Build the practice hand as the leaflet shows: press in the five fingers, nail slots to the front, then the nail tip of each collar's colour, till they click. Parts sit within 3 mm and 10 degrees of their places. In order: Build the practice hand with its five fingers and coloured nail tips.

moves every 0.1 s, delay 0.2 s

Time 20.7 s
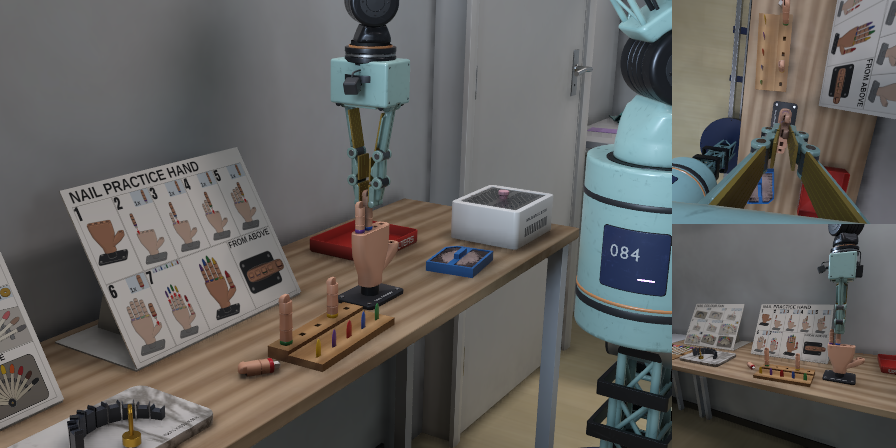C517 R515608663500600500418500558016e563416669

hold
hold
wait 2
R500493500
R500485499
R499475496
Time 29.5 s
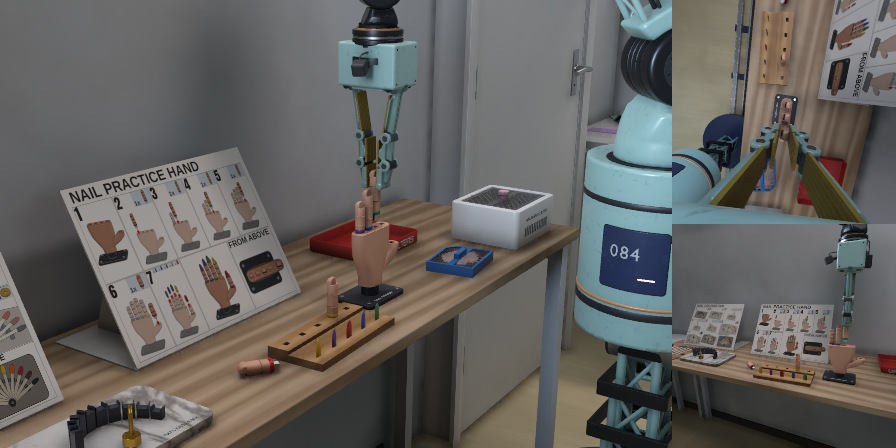C517 R518601668500600500418500557017e571411673

R500505500
R499505500
R500505500
R500505500
R500505500
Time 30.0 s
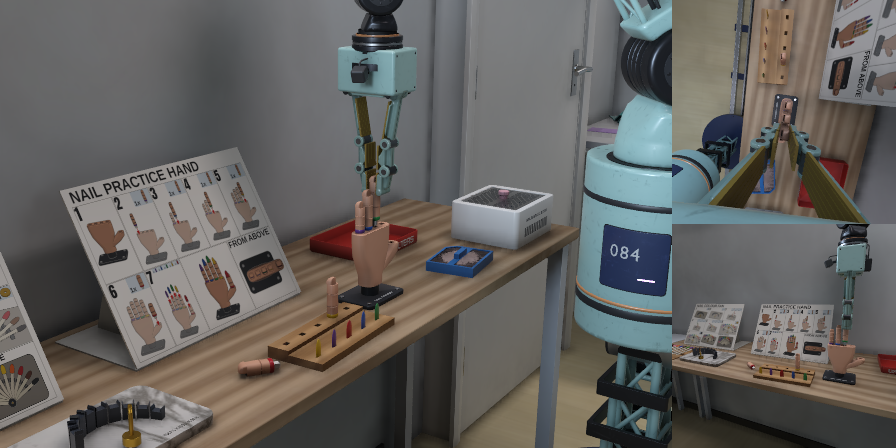C517 R518604668500600500418500557017e568412673

R500505500
R500506500
R500505500
R500505500
R500506500
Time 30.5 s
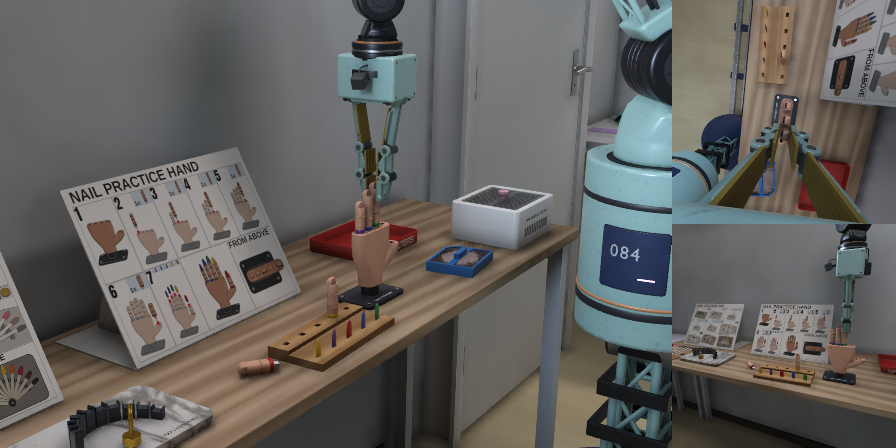C517 R518607668500600500418500557017e565414672

R500508500
hold
hold
R500506500
R500503500
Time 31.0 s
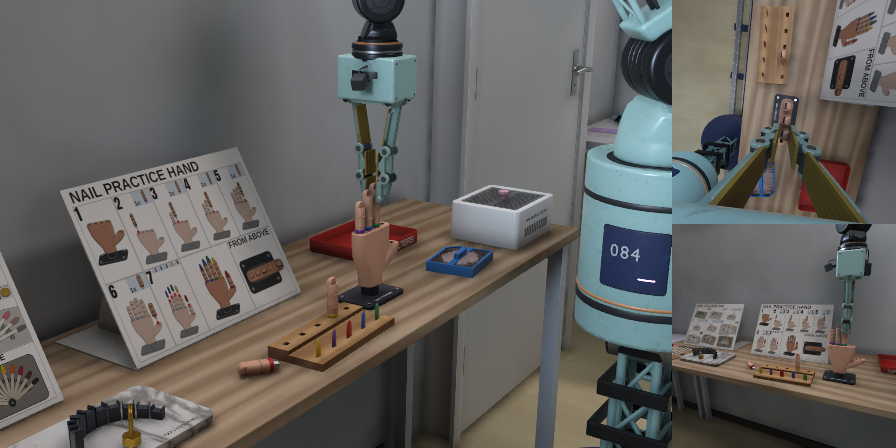C517 R518607667500600500418500557017e565414672

R500501500
R500499500
R500498500
hold
hold
